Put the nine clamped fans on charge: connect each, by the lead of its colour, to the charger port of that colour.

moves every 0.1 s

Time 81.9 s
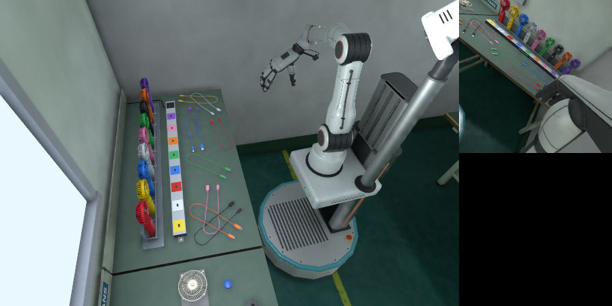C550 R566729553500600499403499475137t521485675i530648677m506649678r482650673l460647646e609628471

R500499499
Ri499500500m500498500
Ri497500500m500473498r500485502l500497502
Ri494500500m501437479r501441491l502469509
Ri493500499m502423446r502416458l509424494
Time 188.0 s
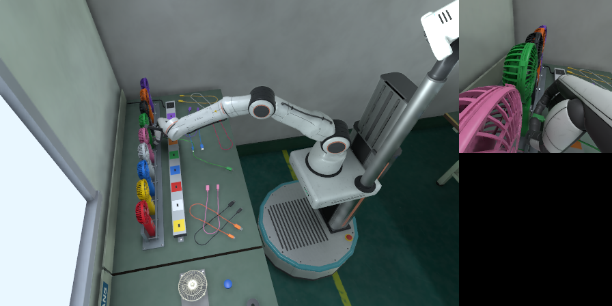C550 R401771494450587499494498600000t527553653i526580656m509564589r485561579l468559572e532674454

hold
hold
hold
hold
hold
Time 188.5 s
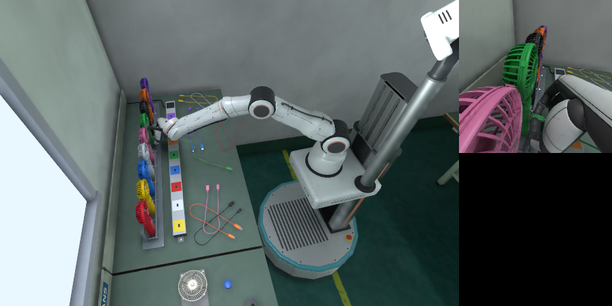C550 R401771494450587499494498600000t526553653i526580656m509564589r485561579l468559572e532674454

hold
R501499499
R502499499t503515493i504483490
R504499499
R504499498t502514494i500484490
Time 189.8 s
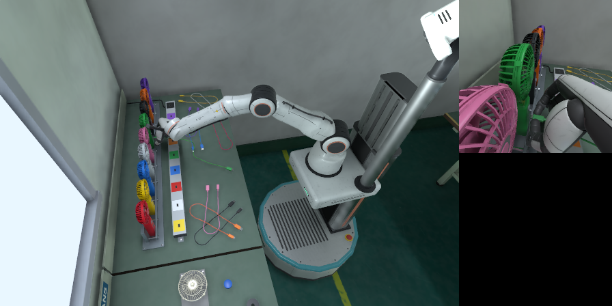C550 R402771494446584498495499600000t524552654i526580657m509564588r485561579l468559572e533671454

R499499499498501509500t501507497i501492496
R499498499i501493497
R500499499t501506498
R500500498
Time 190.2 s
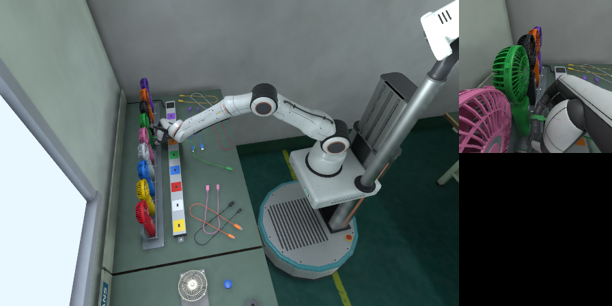C550 R401771494440580497496500600000t524552654i526580657m509564589r485561579l468559572e534670454

R500500499
R500500500t502507497i502492496
R500498501t502509497i502490495
Rt502510496i502489494r500500501
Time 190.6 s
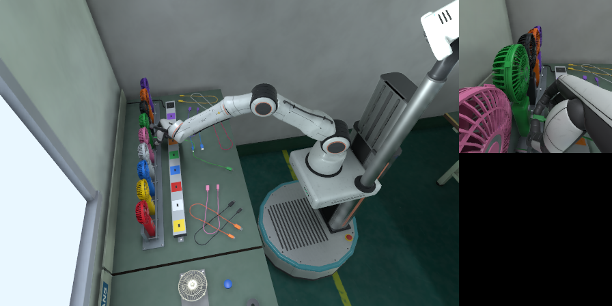C550 R401771494440580497496500600000t523552654i526580657m509564589r485561579l468559572e534671454

R500498499t502511495i502488493
R500499498t503513495i503487493
Rt503514494i503486492
R499500499r500500499
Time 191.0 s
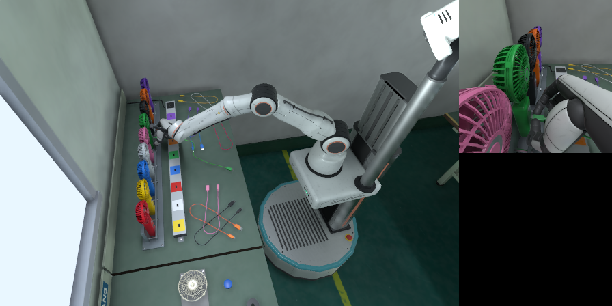C550 R401771494440580497496500600000t523553654i527580657m509564589r486561580l468559572e534671454

R499499500i502485492
hold
hold
R499499499
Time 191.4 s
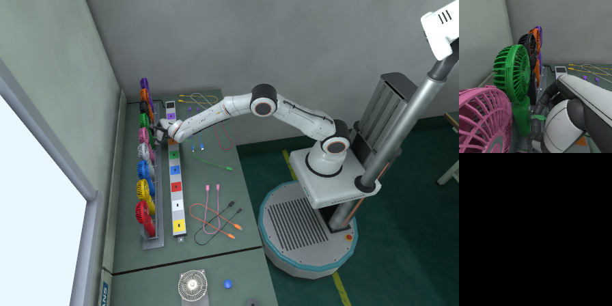C550 R400771494440580497496500600000t523553653i527580657m509564589r486561579l468559572e534671454

hold
hold
R500498499
R501498499
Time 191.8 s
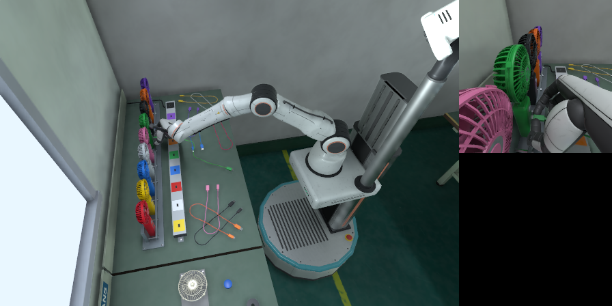C550 R400771494440580497496500600000t523553653i527580657m509564589r486561579l468559572e534671454

R501498499502500501500
R500497499503500501500
R500498499498500499500
R499498500494500499500
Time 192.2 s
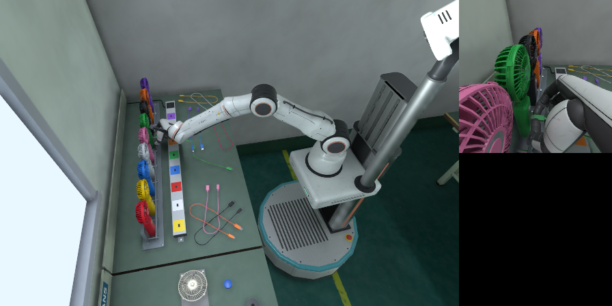C550 R400771494440580498496500600000t523553654i527580657m509564589r486561579l468559572e534671454

R499498499499500500500
R499498498505500501500
hold
R498498499499500500500
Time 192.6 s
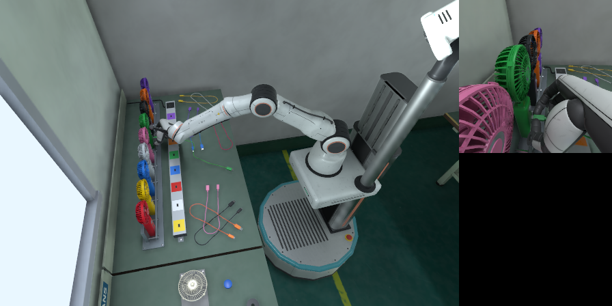C550 R400771494439579499496498600000t522553653i527580657m509564589r486561579l468559572e534671453

R498498499
hold
hold
R498498498t505516493i503483490
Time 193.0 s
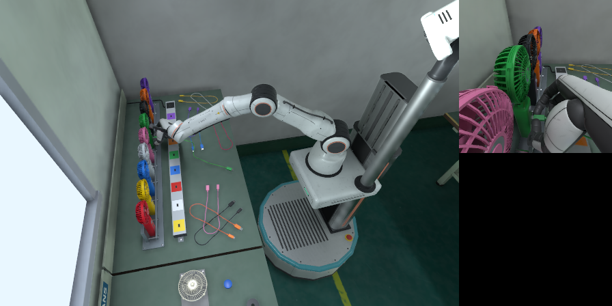C550 R400771494440580498496500600000t522553653i527580657m509564589r486561579l468559572e534671454

Rt505521490i504478487
R497497497t505521489
Ri501478486
R497498497
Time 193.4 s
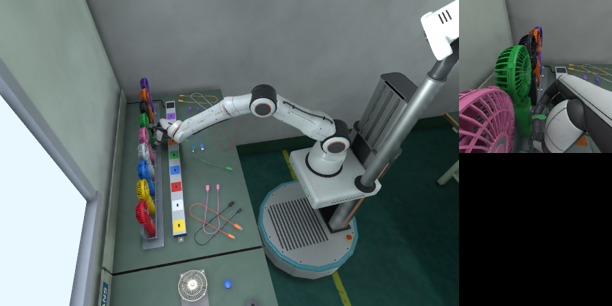C550 R400771494440580498496500600000t521554653i526580657m509564589r486561579l468559572e533671454

R496498497
hold
hold
R499497498500503500500
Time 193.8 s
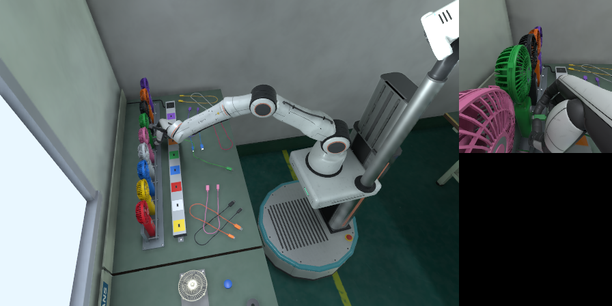C550 R400771494440580498496500600000t521554652i526580656m509564589r486561579l468559572e533672454

R501498498500505500500
R501498499500506500500
R501498500500507500500
R500498500499504499500
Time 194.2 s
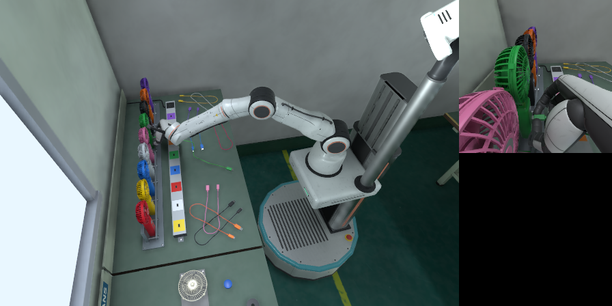C550 R400771494439579503505500600000t521554653i526580656m509564589r486561579l468559572e532674452

R500498501498501499500
R499498500501501500500
R499499499505500501500
R499499499503500501500
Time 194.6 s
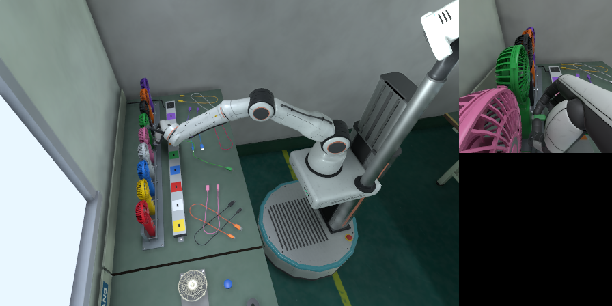C550 R400771494439579505506498600000t521554652i526580656m509564589r486561579l468559572e532675451

R498498500499500500500
R497498500498500499500
hold
hold
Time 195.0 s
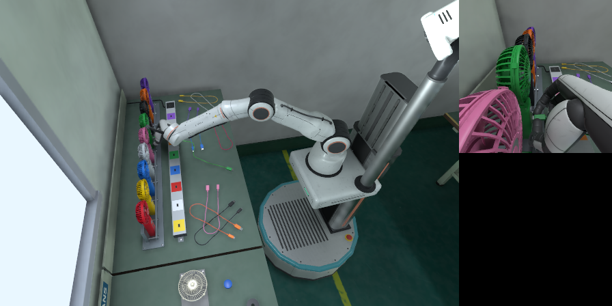C550 R400771494440580504506500600000t520554652i526580656m509564589r486561579l468559572e532675452

R499498500497500500500
R501498500494500499500
R501498501491500498500
R500499501490500498500
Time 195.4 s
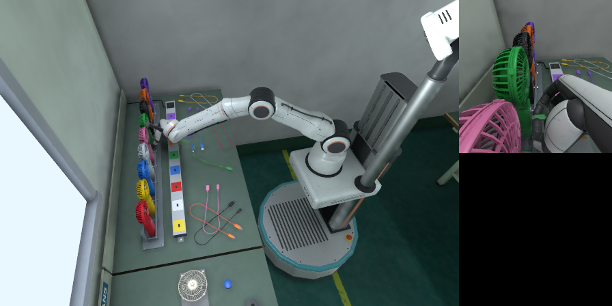C550 R400771493441581498507508599000t521554652i526580656m509564589r486561579l468559572e532674453

R500499500491500498500
R499498500493500498500
R499498500499500499500
R498498500505500501500
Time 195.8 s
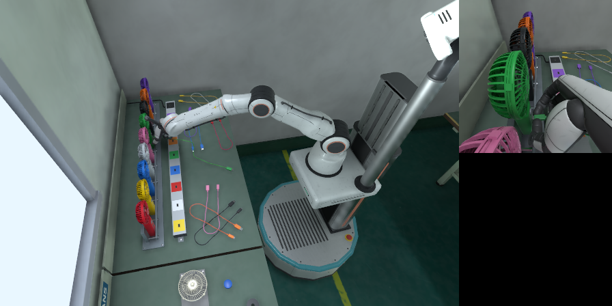C550 R400771493442581491507516599000t520554652i526580656m509564589r486561579l468559572e532674455

hold
R497498499500500500500
hold
R497498499
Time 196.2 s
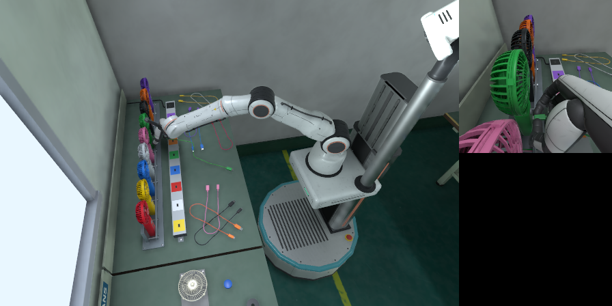C550 R399771493442581494507513599000t520554652i526580656m509564589r486561579l468559572e532674454

hold
R497498499
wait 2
R501498500t507517493i503481489
R505497501t507514495i503484492
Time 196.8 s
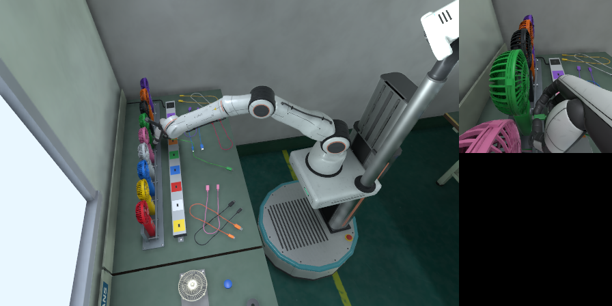C550 R400771493442581493507513599000t520554652i527580657m509564589r486561579l468559572e532674454

R513492502t506512496i502486493
R520486502t505511496i499487493
R518480499500499500500t504510496i499487493
R512480493502498499500i500488494
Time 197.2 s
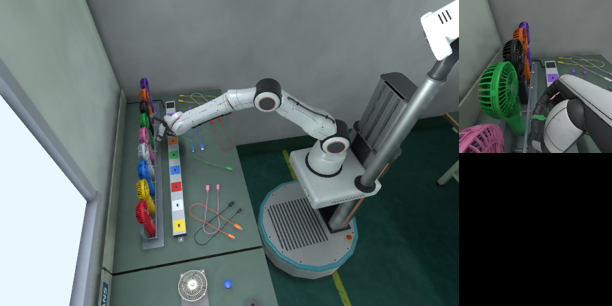C550 R406764493441581493506513599000t523553654i526580657m509564589r486561579l468559572e537665454

R510483487507495498500t503510496
R511487483511492497500t503509496i502489494
R511492484514491496500i501489494
R509495487515491496500
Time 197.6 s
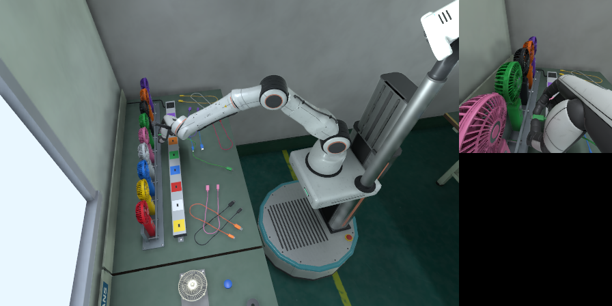C550 R410760488445583500496498600000t523553654i527580657m509564589r486561579l468559572e541659450

R508498489516491497500
R507498491516490498500
R507498490515490498500i501490495
R507498491514490498500
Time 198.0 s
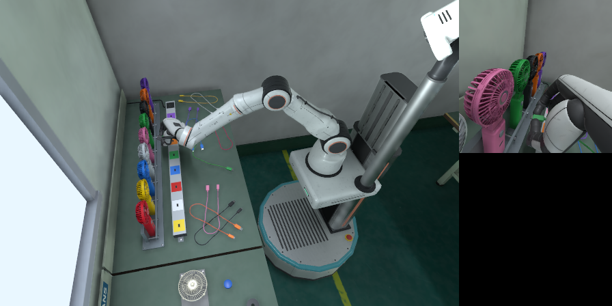C550 R414759484448584513479472594000t524553654i526580657m509564589r486561579l468559572e543657447

R507499491514489499500t502509497
R507499490514488499500
R507499490514488499500
R507499491513487500500
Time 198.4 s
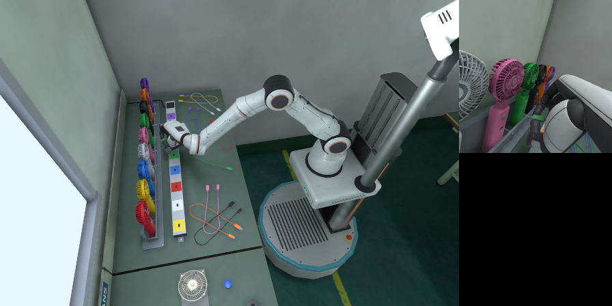C550 R417759480446581522462453580000t524552654i526580657m509564589r486561579l468559572e545655445

R507500491512487500500
R508500491512486500500
R508500491511485500500
R508500491510485501500
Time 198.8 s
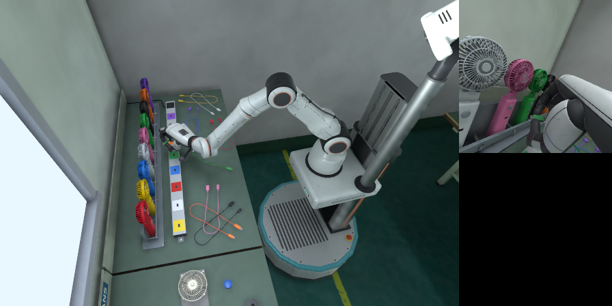C550 R419759477442578524448442563000t524552654i526580657m509564589r486561579l468559572e546653445

R508500491509485501500
R508501490509484501500
R508501490508483501500t501509496
R509501491506482501500
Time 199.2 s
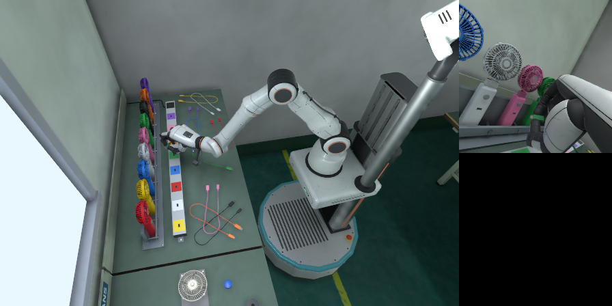C550 R422759472436574520436434539000t523552654i526580657m509564589r486561579l468559572e548651448

R509501491505482502500
R509501491504482502500
R508502490504482501500
R508502491503481501500
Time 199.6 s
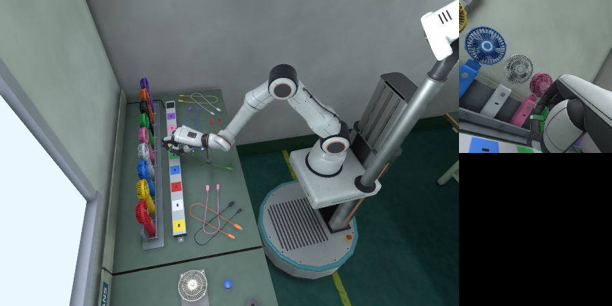C550 R426760466430571506430430512000t523552654i526580657m509564589r486561579l468559572e549651454

R508503491502481501500
R508502491502481501500
R508502491502481500500
R508502492502481500500
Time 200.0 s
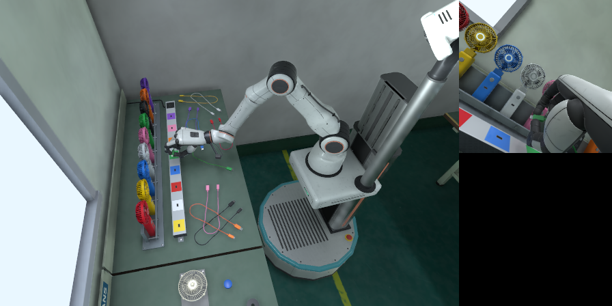C550 R429762461430571491429430492000t523552654i526580657m509564589r486561579l468559572e549652461

R507502493502482500500
R507502493502482500500
R507502492503481500500
R506501493504481500500
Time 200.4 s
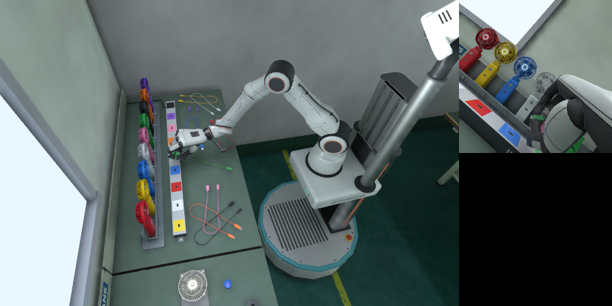C550 R433763455436572474436431466000t523552654i526580657m509564589r486561579l468559572e549655468

R505501493504482500500
R505502493504482499500
R505502493506482499500
R505502494507483499500
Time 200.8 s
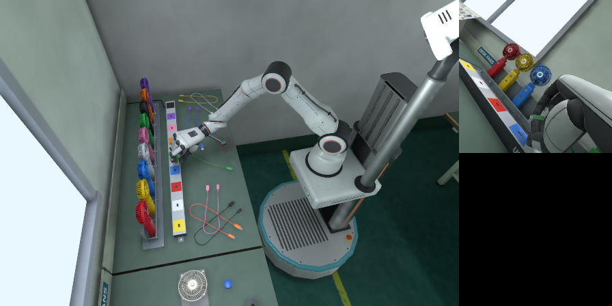C550 R435765451446576464447435445000t523552654i526580657m509564589r486561579l468559572e547658472

R505501494507483499500
R505501493508484498500
R505502493509484498500t500509496
R505501492509484498500
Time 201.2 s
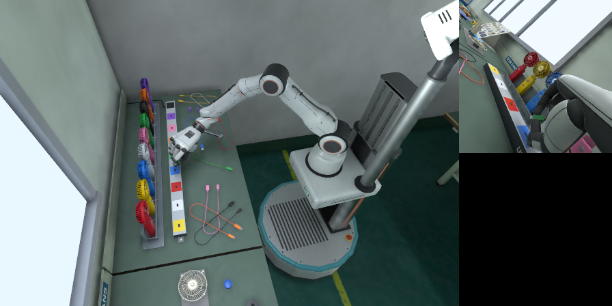C550 R438767448455581461460443428000t523552654i526580657m509564589r486561579l468559572e545661473

R504502492509484498500
R504502492510485498500
R504502493511486498500
R505502493511486498500
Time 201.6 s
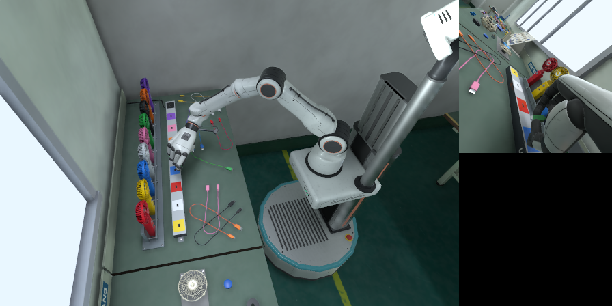C550 R440768445466588465478457413000t521553654i526580657m509564589r486561579l468559572e542664471

R505502493512486498500
R505503493512486497500
R505503492512486497500
R505504491513487497500
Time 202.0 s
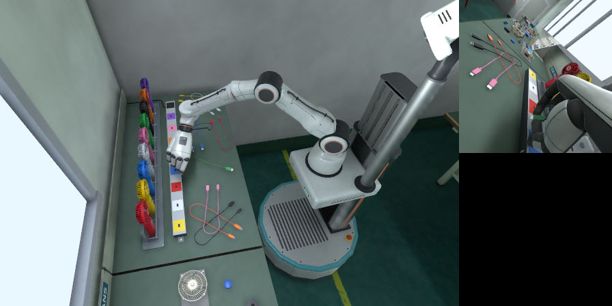C550 R442771442477595477499476403000t521553654i526580657m509564589r486561579l468559572e539666467

R506504490513488497500
R507506490513487497500
R507510489511489496500
R508513488509491496500
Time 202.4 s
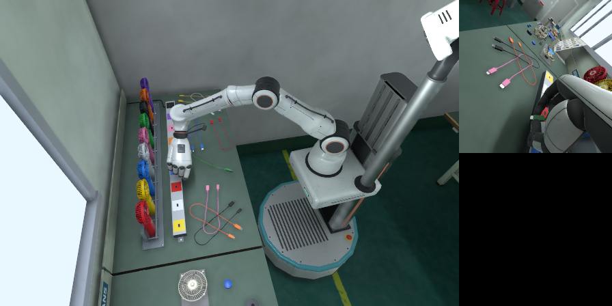C550 R445775438485598491516493401000t521553654i526580657m509564589r486561579l468559572e537668461

R507516490505494496500t502507497i502491495
R505516493t502504498i502494497
R503510497500500499500t502506498i502493497
Rt502505498i501494497
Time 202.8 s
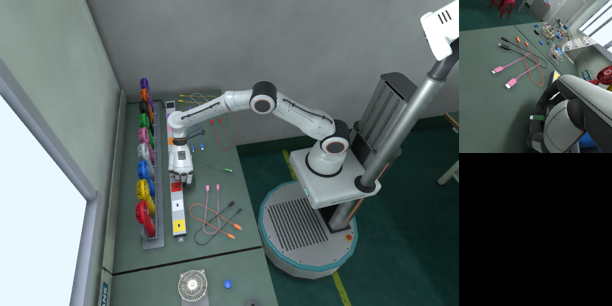C550 R447781436489599494519496402000t522552654i527580657m509564589r486561579l468559572e534671458

Rt501505498i500495497
Rm500500501r500500501l501500501
hold
hold
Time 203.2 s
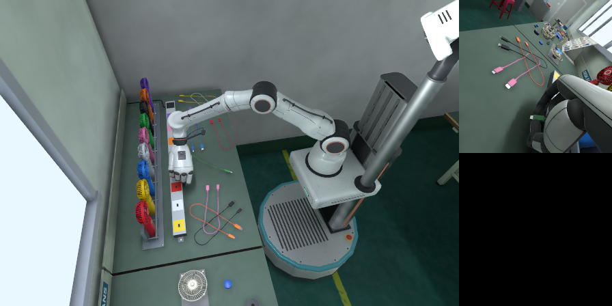C550 R447781436489599493519496402000t522552654i526580657m509564590r486561580l469559572e534671458

hold
hold
hold
hold
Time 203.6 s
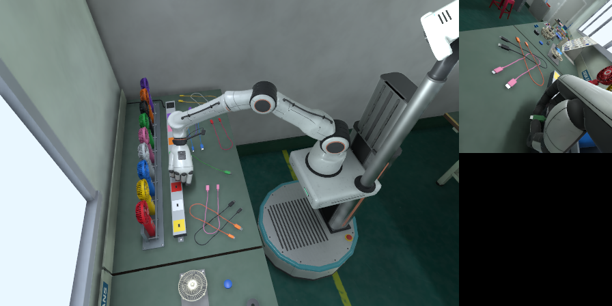C550 R447781436489599493519496402000t522552654i526580657m509564590r486561580l469559573e534671458

hold
hold
R499502500499500504500i501494497
R498504499498500508500t501507497i501492496
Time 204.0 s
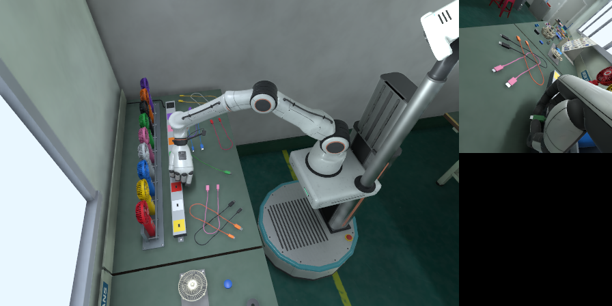C550 R447782436485599492519495402000t522552654i526580657m509564590r486561580l469559573e535671458

R497504499498500510500
R497504499498500509500r500500499
R499505500499500506500m500500499
R499505500
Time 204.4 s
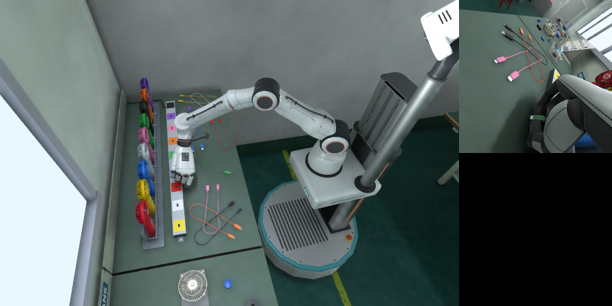C550 R445784435474596490520495402000t522552654i526580657m509564589r486561580l469559573e536668459

R500503500
R500502500t501505498i501494497
Rt500502499i500498499
Rt500499500i500501500
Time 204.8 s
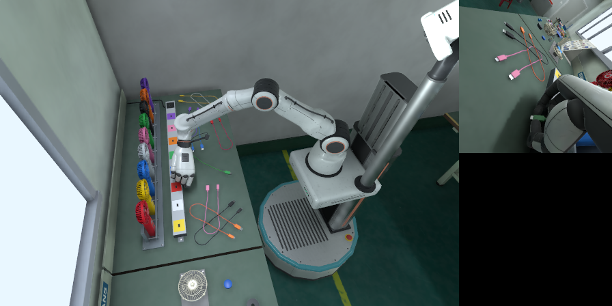C550 R445785435474596490520495402000t522551654i526580657m509564589r486561580l469559573e536668459

Rt500499500
Rt500498500i500502500
Rt500498500i500503500
Rt500498500
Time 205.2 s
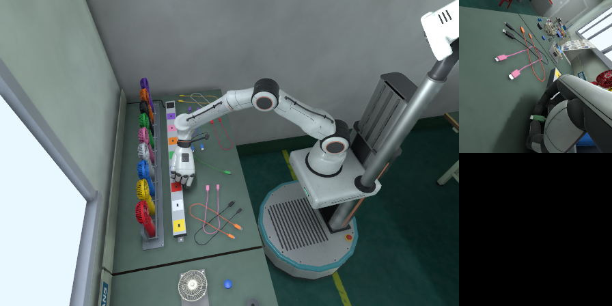C550 R445785435474596490520495402003t522549654i526583657m509564589r486561580l469559573e536669459

hold
Ri499501500
R501498500499500503500t500499499i499501500
R500496500499501505500
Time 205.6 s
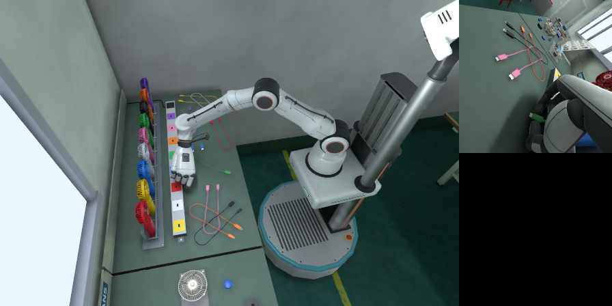C550 R444785435472595490520495402005t522548654i525584657m509564589r486561580l469559573e536668459

R499495500499501506500t500499500
R499495500499500506500i500499500
R500497500t499500501
hold
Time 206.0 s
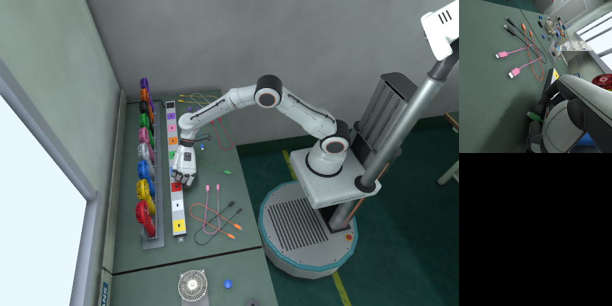C550 R444784435466593489519495402005t523547654i525584657m509564589r486561580l469559573e538665459

Rt499501500
Rt502505500i501494499m500498517r500496514l501496512
Ri501494500
Rt501500500i500499500
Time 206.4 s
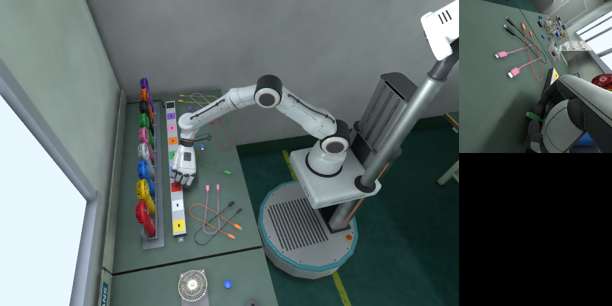C550 R443783435466593489519495402001t524549655i526581658m509561604r486557592l469555584e538665459

Rt501505497i501496496m500501501r500500501l501500501
Rt501510495i502490493m500500495r500500496l501501496
R501499499500500501500t501508496i502492495
Rt501506498i501494498m500500495r500500496l501501496
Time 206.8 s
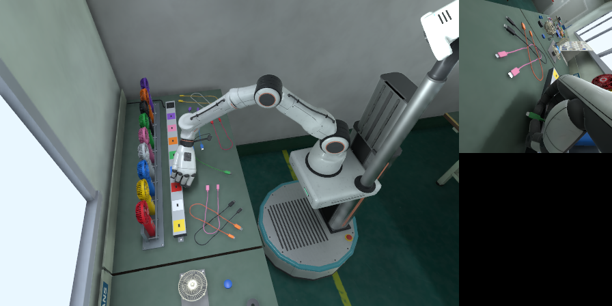C550 R443784435465593489519495402000t524551653i526581656m509562600r486557589l470556581e538665459

R501499500m500500496r500500496l501501496
Rm500500496r500501496
Rt500504499m500500496r500501496l500501497
Rm500500496r500501496l500501497
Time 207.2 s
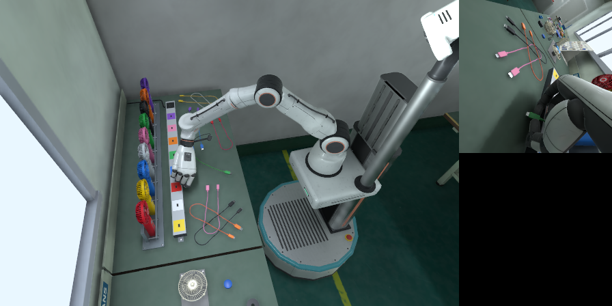C550 R443784435465593489519496402000t524551653i526581657m509562595r486558585l470557576e538665459

Rm500500496r500501496l500501497
Ri501494496m500500496r499501497l500501497
R503497500
R505494501m500501497r499502498l500501498
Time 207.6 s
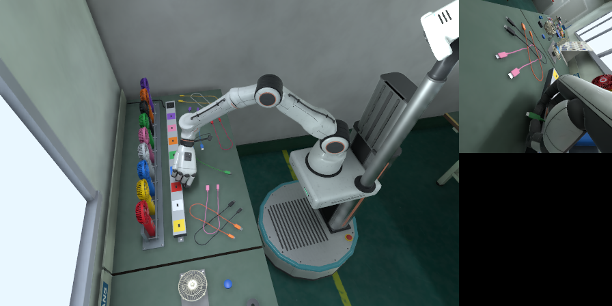C550 R444783435465593489519496402000t524551653i526581656m509562591r486558581l469559573e539664459

R506489501
R507483501
R506476503499501500500m500501500r500502499
R504470505498503502500
